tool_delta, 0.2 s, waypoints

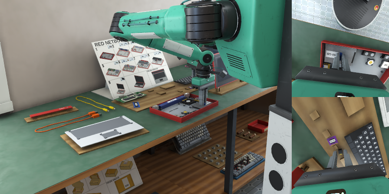R 245 552 1762, 0 100 1, -40 -1 92, 22. L 236 557 1465, 0 100 0, -70 0 -71, 7. Base. Camera 582, -1 34 94, 100 3 0

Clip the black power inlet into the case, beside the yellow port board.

R500500505500500499500 L499500502499500501493 B500500500
